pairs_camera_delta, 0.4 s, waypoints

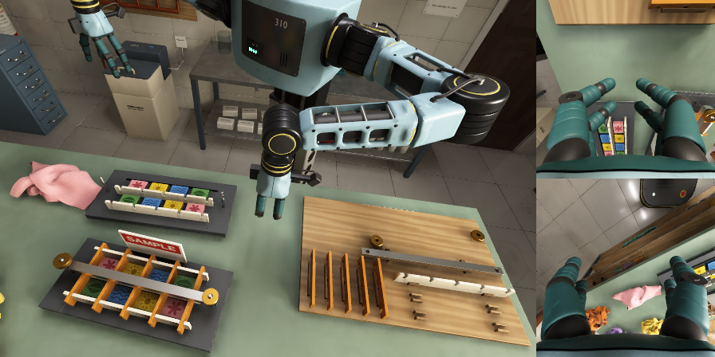R -449 -325 780, -7 66 75, 80 49 -36, 112, tips 19 -66 131, 19 66 131, -19 66 131, -19 -66 131. L 4 63 634, -9 65 76, -13 75 -65, 26, tips 19 21 131, 19 -21 131, -19 -21 131, -19 21 131. Base. Camera 1500, 7 -66 -75

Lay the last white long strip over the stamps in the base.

R: position x=+0 y=+0 z=+0 rotation rx=+0.1 ry=-0.1 rz=+0.1 thumb thumb_x=+0 thumb_y=+0 thumb_z=+0 index index_x=+0 index_y=+0 index_z=+0 middle middle_x=+0 middle_y=+0 middle_z=+0 ring ring_x=+0 ring_y=+0 ring_z=+0 | L: position x=+170 y=+51 z=-18 rotation rx=-0.2 ry=+0.4 rz=-1.1 thumb thumb_x=+0 thumb_y=+1 thumb_z=+0 index index_x=+0 index_y=+0 index_z=+0 middle middle_x=+0 middle_y=-1 middle_z=+0 ring ring_x=+0 ring_y=+0 ring_z=+0 | base forward=+0 left=+0 turn_left=+0.0
